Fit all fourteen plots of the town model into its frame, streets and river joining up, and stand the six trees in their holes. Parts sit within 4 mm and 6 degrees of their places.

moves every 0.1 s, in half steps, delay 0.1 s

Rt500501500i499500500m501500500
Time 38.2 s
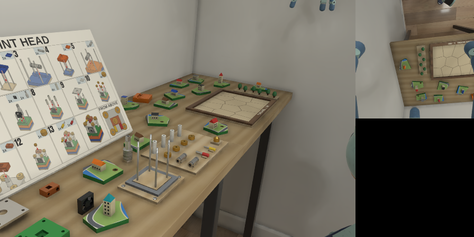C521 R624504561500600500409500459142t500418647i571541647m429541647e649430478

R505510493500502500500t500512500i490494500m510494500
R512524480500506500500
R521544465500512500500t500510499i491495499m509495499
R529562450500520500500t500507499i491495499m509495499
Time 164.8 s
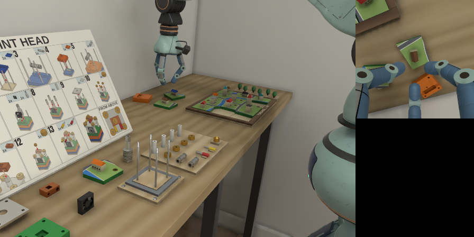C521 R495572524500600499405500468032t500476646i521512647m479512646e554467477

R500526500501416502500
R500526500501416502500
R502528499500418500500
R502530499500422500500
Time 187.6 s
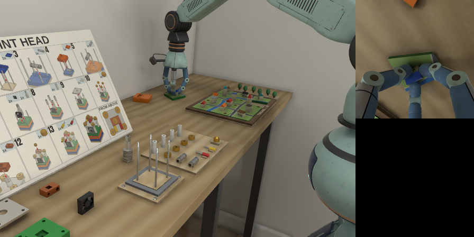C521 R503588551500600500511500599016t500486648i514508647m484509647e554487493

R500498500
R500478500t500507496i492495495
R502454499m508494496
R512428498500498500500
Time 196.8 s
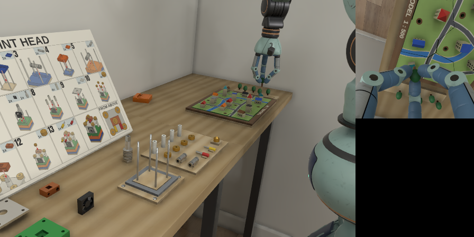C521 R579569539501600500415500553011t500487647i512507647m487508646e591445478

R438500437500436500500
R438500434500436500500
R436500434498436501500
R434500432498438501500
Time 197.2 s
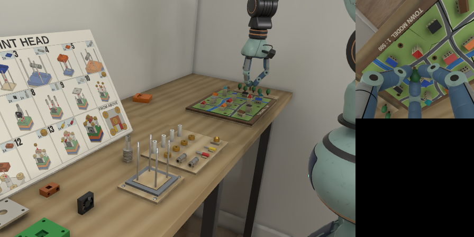C521 R565569525501600501400501506011t500487647i512507647m487508646e586441470

R435502429498442501500
R433504431498446501500
R440522436498452501500
R451540450498464501500
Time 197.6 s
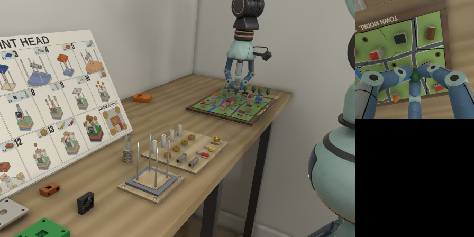C521 R551570510500600501407501463011t500487647i512507647m487508646e581441464

R472548472498480501500
R491544492
R500526500
R502508499500500500500
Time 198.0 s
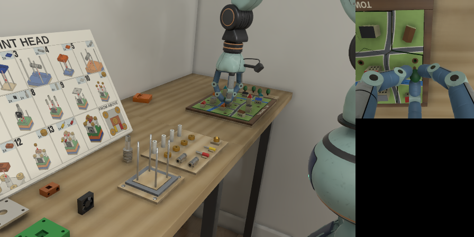C521 R545580505500600500413500451011t500487647i512507647m487508646e575445467

R500500500t500505498i492495495
hold
hold
hold
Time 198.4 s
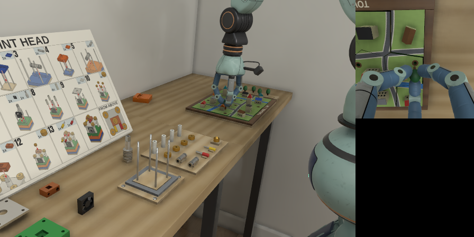C521 R545580505500600500413500450011t500487647i512506647m487507646e575445467

R500502500
R500506500
R502510499
R500512497
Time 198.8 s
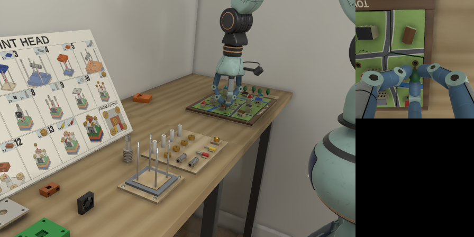C521 R545581505500600500413500451011t500487647i512506646m487507646e575445468

R499512498
R500510500
R500510500
R500510500
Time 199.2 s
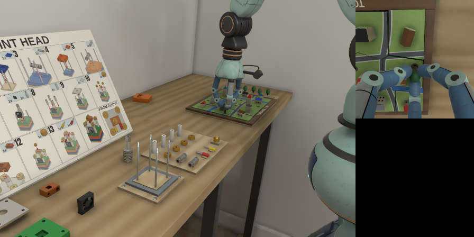C521 R545584504500600500413500451011t500487647i512506646m487507646e573447469

R500508500
R500508500
R500508500t500506497i493497496m506496497
R500506500
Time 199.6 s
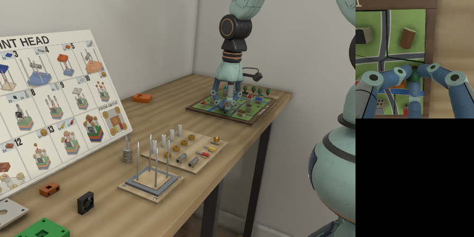C521 R545586504500600500413500451011t500487647i512506646m487507646e572448470

hold
hold
Rt500503498i495497498m504498498
Rt500501500i499499500m501499500
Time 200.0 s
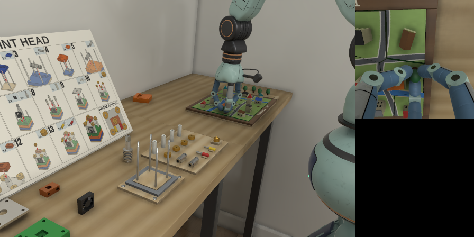C521 R545586504500600500413500451011t500487646i512507646m487508646e572448470

Rt500498500i501501500m499501500
Rt500496500i503502500m497502500
Rt500493500i506503500m494503500
Rt500493500i506503500
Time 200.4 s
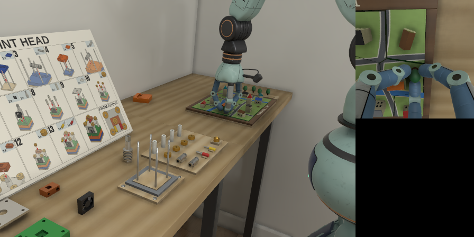C521 R545586504500600500413500451017t500484647i514508646m485509647e572448470

Rt500496500i503502500m498501500
Ri501501500
R500494500
R500478500
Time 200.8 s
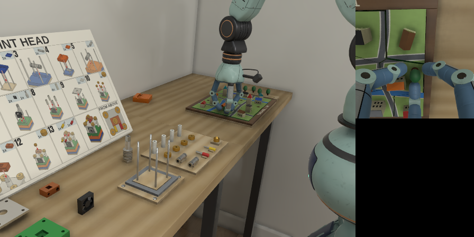C521 R545586504500600500413500451026t500479647i518510646m482510647e573448470

R503460510500502500500
R514452535500510500500
R525458565500518500500
R536476592500526500500
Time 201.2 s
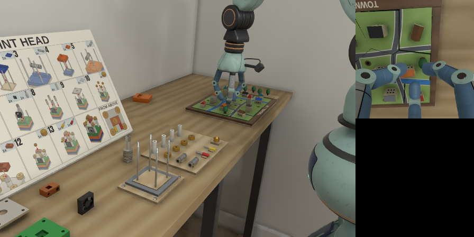C521 R547577510500600500411500455026t500479647i518510646m482510647e577445468

R542494608500532500500
R543500612500534500500
R546500607500536500500
R557500601502538499500
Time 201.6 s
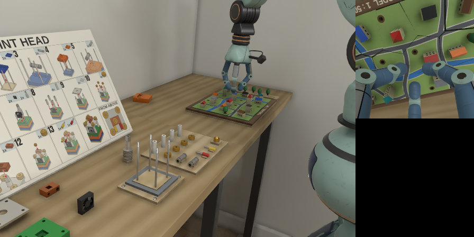C521 R557575533500600500402499478026t500479647i518510646m482510647e581448478

R568500592502540499500
R581500583502540499500
R589502574502538499500
R594502571502536499500
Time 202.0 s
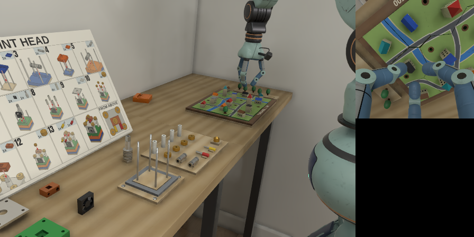C521 R576575555500600500401500512026t500479647i518510646m482510647e589455491

R593500569502532499500
R589502567500526500500
R578510558500522500500
R549522535502512499500
